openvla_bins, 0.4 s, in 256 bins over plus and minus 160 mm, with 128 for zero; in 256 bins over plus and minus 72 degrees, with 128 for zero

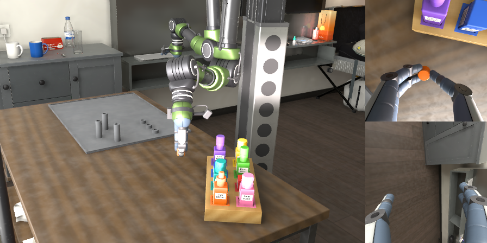R -75 -324 2208, -34 52 78, -39 -84 39, 126, tips 0 -75 146, 12 74 147, -12 74 147. L -4 83 1171, -2 91 41, 2 41 -91, 12, tips 0 13 144, 12 -16 146, -12 -16 146. Base. Camera 574, 2 -93 -36

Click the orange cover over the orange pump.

128 128 128 128 128 128 255 128 128 128 128 128 128 128 128 128 157 125 60 129 119 124 0 128 128 128 128 128 128 128 128 128 128 128 128
